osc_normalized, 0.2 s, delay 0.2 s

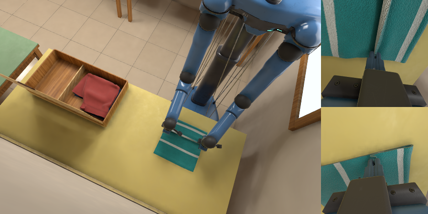R 511 -198 29, -17 0 -99, -99 2 17, 5. L 518 62 30, -17 0 -99, -98 3 17, 3. Base. Camera 957 -205 1403, -39 -7 -92, -38 92 9

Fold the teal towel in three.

[0.029, -0.001, 0.003, 0.000, 0.000, 0.000, 1.00, 0.030, 0.000, 0.000, 0.000, 0.000, 0.000, 1.00, 0.000, 0.000, 0.000]
